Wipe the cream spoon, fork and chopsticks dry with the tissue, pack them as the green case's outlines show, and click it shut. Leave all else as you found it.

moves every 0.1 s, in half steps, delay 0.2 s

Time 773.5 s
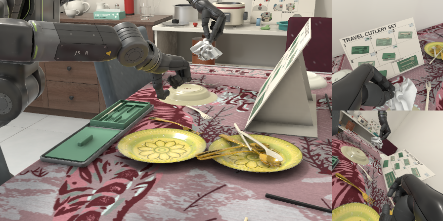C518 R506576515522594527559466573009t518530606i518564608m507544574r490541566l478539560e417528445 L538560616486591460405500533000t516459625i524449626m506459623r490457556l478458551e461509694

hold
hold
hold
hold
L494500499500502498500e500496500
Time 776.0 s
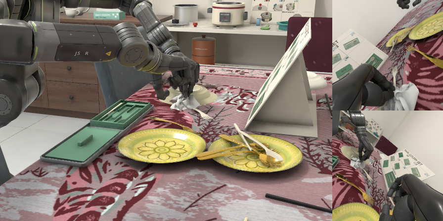C518 R506576515522594527559466573009t518530606i518564608m507544574r490541566l478539560e417529445 L519600589517596479439527575000t516458625i524449626m506459623r490457556l478458551e469533686

L516514480
L513514484
L511510482
L512504478
L513500474e515498472
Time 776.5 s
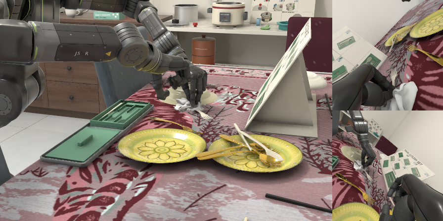C518 R506576515522594527559466573009t518530606i518564608m507544574r490541566l478539560e416529445 L523604583517596479439527575000t516458625i524449626m506459623r490457556l478458551e473537679

L513500474e515496470
L513502474
L513504474
L513506474
L515508472
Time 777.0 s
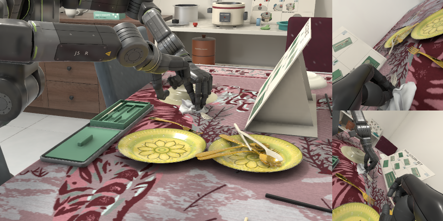C518 R506576515522594527559466573009t518530606i518564608m507544574r490541566l478539560e417529445 L527604576517596478439527575000t516458625i524449626m506459623r490457556l478458551e477536671

L515508472
L513508474
L507504485
L501502496
hold
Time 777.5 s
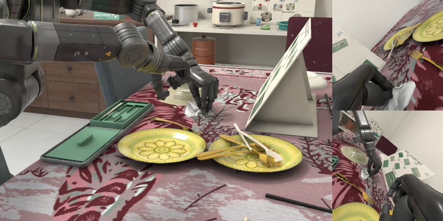C518 R506576515522594527559466573009t518530606i518564608m507544574r490541566l478539560e417529445 L531606568517596479439527575000t516458625i524449626m506459623r490457556l478458551e479537664

hold
hold
hold
L493500515
L487498526
L484496534
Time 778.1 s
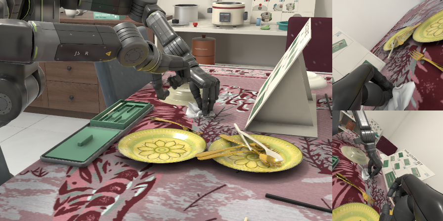C518 R506576515522594527559466573009t518530606i518564608m507544574r490541566l478539560e417529445 L531606568517596478439527575000t516458625i524449626m506459623r490457556l478458551e479538665

L482496533
L482498533
L484498534
L484498532
L484500532
